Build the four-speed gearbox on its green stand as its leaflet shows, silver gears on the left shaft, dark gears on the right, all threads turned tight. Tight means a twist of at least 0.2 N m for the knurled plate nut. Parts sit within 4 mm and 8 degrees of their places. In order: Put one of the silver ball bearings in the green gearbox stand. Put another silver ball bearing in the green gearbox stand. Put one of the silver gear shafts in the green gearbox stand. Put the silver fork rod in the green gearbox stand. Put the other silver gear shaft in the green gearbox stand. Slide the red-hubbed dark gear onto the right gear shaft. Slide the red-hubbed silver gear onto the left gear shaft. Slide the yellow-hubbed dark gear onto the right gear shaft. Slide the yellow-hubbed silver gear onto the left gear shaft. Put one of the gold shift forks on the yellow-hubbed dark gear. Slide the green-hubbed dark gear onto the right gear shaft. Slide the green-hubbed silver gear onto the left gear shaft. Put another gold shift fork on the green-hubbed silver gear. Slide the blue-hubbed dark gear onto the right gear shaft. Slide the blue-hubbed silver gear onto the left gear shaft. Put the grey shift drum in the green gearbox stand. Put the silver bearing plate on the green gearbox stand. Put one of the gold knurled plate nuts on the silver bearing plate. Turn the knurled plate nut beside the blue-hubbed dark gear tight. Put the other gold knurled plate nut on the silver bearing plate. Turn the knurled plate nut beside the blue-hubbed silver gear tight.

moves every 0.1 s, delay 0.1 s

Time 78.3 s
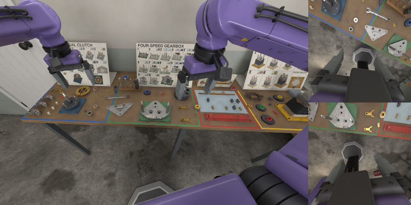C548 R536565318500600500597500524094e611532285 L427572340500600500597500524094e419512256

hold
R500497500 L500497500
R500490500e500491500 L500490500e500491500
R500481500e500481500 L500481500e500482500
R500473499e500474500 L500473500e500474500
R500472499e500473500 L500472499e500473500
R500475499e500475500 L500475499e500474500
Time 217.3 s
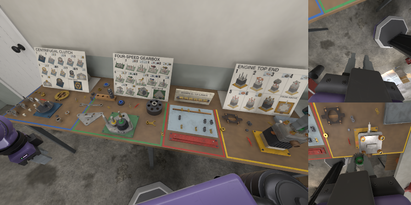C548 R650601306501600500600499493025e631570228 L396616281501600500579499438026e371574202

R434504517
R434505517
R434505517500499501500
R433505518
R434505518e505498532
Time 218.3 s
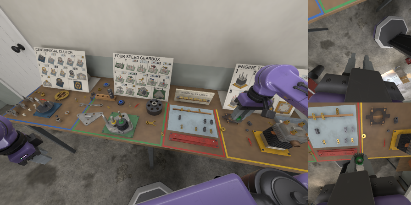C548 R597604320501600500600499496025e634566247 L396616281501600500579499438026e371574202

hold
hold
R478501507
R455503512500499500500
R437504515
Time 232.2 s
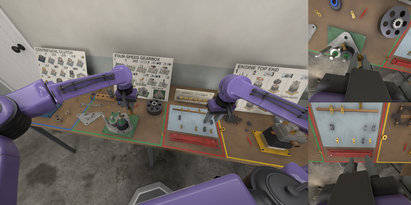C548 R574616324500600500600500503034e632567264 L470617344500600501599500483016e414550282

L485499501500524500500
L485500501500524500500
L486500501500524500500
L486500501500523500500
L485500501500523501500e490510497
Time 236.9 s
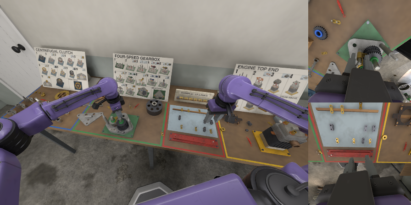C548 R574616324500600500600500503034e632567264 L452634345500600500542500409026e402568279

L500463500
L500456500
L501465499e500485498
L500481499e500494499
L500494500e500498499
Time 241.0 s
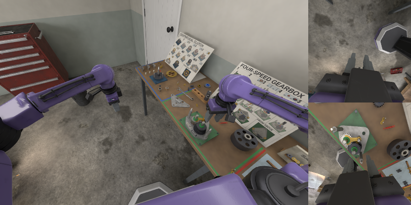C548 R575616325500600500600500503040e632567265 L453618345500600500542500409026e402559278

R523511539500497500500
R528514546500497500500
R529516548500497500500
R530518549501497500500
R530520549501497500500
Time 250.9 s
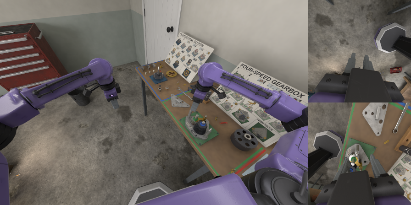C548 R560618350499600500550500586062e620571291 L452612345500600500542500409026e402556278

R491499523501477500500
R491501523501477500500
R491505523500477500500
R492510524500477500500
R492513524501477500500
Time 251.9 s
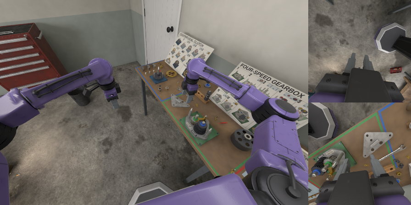C548 R553625371499600500481500598062e605577305 L452612345500600500542500409026e402556278

R492517523501477500500
R491518523501477500500
R491517523501477500500
R492518521501478500500
R494518518501480500500
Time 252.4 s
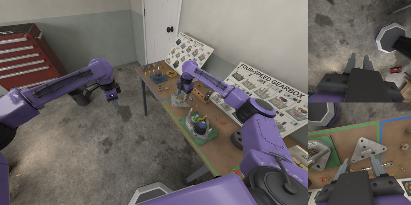C548 R549633381499600500448500585062e596582311 L452612345500600500542500409026e402556278

R495521513501486500500e484512505
R497521508e488512504
R498516504
hold
hold
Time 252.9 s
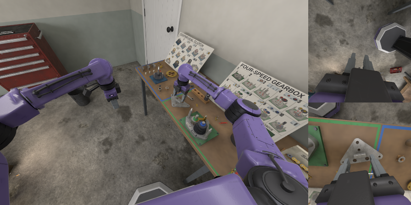C548 R547642386499600500432500574062e589586313 L452612345500600500542500409026e402556277

hold
hold
hold
R501508500
R502516501500500499500
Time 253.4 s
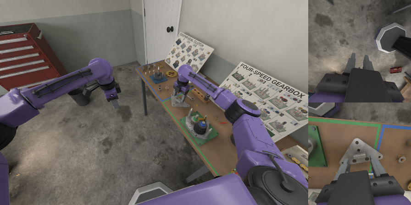C548 R547642386499600500433499574062e589586313 L452612345500600500542500409026e402556278

R502522500
R501520500
R500514500
R500506500
hold
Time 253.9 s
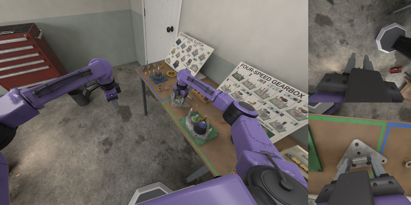C548 R548650387500600500432500574062e588588313 L452612345500600500542500409026e402556277

hold
R500500500500500500460
R500500500500500500460
R500500500500500500460
R500500500500500500490
R500498500500500500490
R500489500500500500490
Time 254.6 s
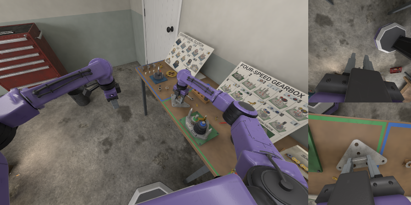C548 R548650387500600500432500574044e588589313 L452612345500600500542500409026e402556278

R500477498e504494500
R501463491e513489497
R502454480e522485494
R504450469e531482489
R505449460e535480485
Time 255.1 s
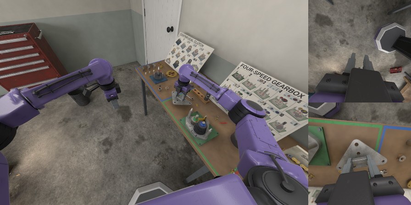C548 R548635381500600501432499574044e595584311 L452612345500600500542500409026e402556277

R505451455e534480483
R505451453 L500499500
R505451453
R505451453
R504453455
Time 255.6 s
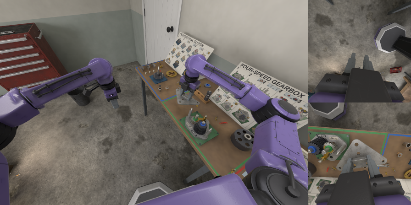C548 R550614362500600501432499574044e609574303 L452611345500600500542500409026e402556278

R504456458
R503465466
R503474476
R502486486e504497496
hold
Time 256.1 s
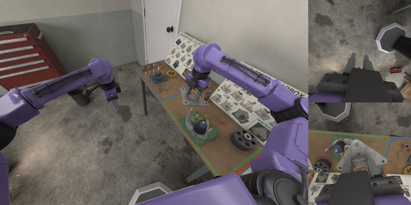C548 R552599348500600501432500574044e615567297 L452611345500600500542500409026e402556278

hold
hold
hold
hold
B506500498
B515500495
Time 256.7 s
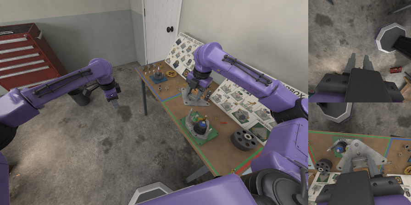C548 R552599348500600500432500574044e615568298 L452612345500600500542500409026e402556278

B527500491
B538500487
B548499483
B556499480
L501501501 B562499478
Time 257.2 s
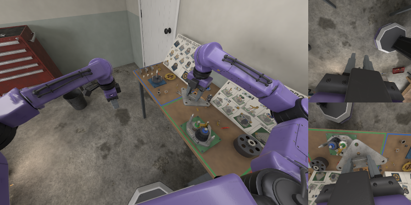C548 R552599348500600500432500574044e615568298 L452611345500600500542500409026e402556278

B567499477
B570498475
B571498475
B570498476
B568499478
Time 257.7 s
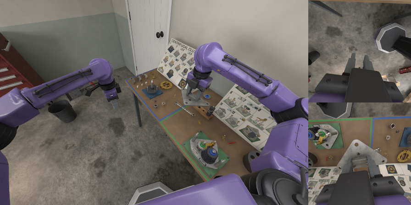C548 R552599348500600500432500574044e615568297 L453612345500600500542500409026e402556278

B563499479
B556499481
B547499483
B537499487
L500498497 B526499491
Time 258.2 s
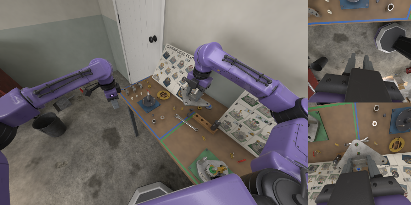C549 R552600347500600500432500574044e615568297 L453612345500600500542500409026e402556279

B515500496
B506500498
B501500493
B499500484
B499500475
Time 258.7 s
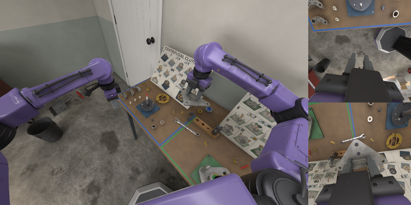C548 R552599348500600500432500574044e615568297 L453612345500600500542500409026e402556277

L502500501 B500500466
B500500458
R501499499500501500500 B500500450
L501499499 B500500443
B500500436
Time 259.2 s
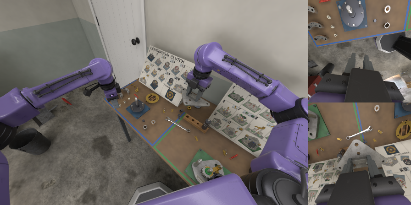C548 R552599347500600500433500574044e615568297 L453612345500600500542500409026e402556277

B500500430
L501500500 B500500425
R501499500 B500500421
B500500417
R501499499 B500500414
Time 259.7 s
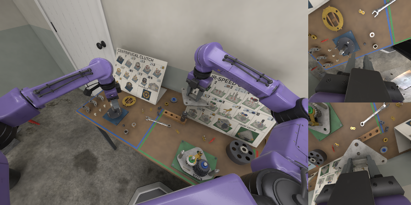C548 R552599347500600500433500574044e615568297 L453612345500600500542500409026e402556278

B500500412
L501500500 B500500412
B500500412
B500500413
B500500415
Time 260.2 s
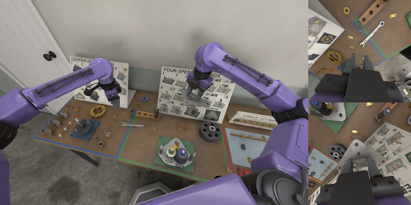C548 R552599347500600500433500574044e618568293 L453612345500600500542500409026e405556281

B500500418
L499499499 B500500421
B500500426
B500500432
B500500438
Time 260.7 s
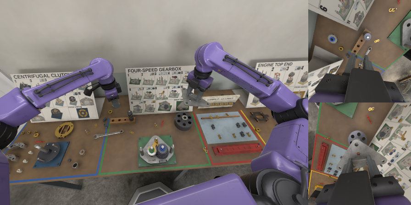C548 R552599347500600500433500574044e617568294 L453612345500600500542500409026e404556280

R499499500 B500500445
L499500499 B500500452
R498499500 B500500461
L498500499 B500500469
B500499478
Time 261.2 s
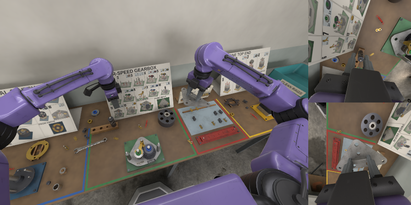C548 R552599347500600500433500574044e615568297 L453612345500600500542500409026e402556278

B500499486
R498499500 L498500500
hold
hold
hold
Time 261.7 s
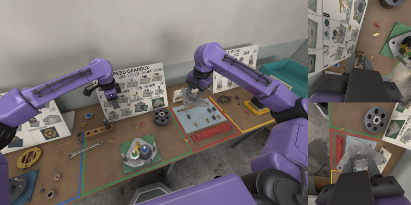C548 R552599348500600500433500574044e615568297 L452612345500600500542500409026e402556278

hold
hold
L493498501500504500514 B500500500
L486495502500508500500
L475491504500514500500
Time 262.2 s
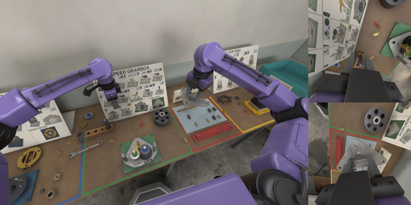C548 R552599348500600500433500574044e615568297 L452612345500600500541500409040e402556277

L468489505500518500500
L463487507500521500500
L461487507500523500500e489506493
L460486507500523500500e490507494
L460487507500523500500
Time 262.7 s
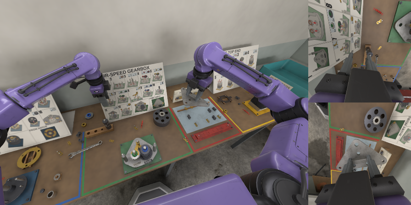C548 R552599348500600500433500574044e615568297 L439607348500600500516500401040e398557274

L460491507500523500500
L461495507500523501500
L460502507500523501500
L461509507500523500500
L461526507500523500500e494523498
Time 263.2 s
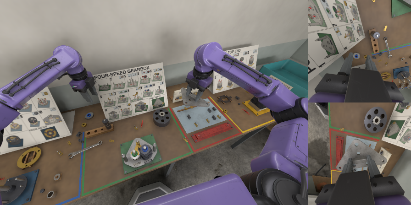C548 R552599348500600500433500574044e615568297 L419604351500600500477500403040e394560272

L461540507501522500500e493529497
L462552506501522501500e494532498
L463555506501521501500e497530498
L466555506500520501500e501527499
L470552505500518500500e504525502
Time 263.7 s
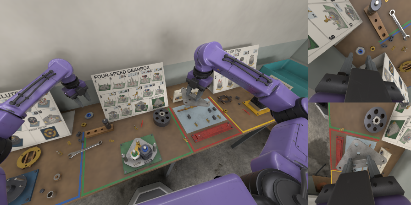C548 R552599348500600500433500574044e615567297 L403622354500600499446500416040e392573271

L479543504501513500500e504522502
L489533502e502517500
L497519501e500508499
Le499503499
hold
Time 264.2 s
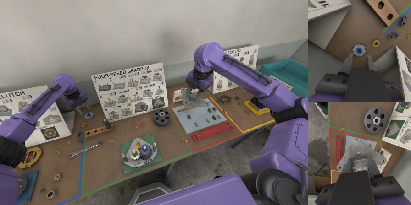C548 R552599348500600500433500574044e615568297 L396638355500600500434500425040e393579272

L500499500
hold
L500501500
L500509501
L500517502
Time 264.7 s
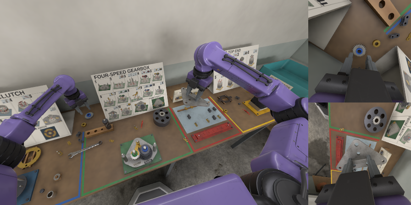C548 R552599348500600500433500574044e615568297 L396639356500600500434500425040e393579272

L500524502
L499525501
L500524500
L500520500
L500512500
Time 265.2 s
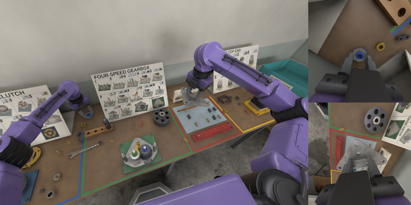C548 R552599348500600500433500574044e615568297 L396648356500600500434500425040e395582273

hold
hold
hold
L500500500500500500460
hold
hold
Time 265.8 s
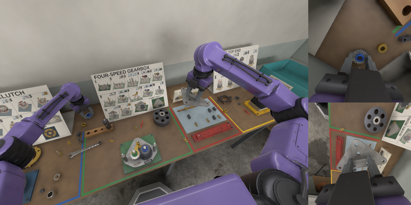C548 R552599348500600500433500574044e615568297 L396650356500600500434500425026e396583273

hold
L500498499
L500489499
L501476499500499500500e495493497
L507462495500497500500e490487494
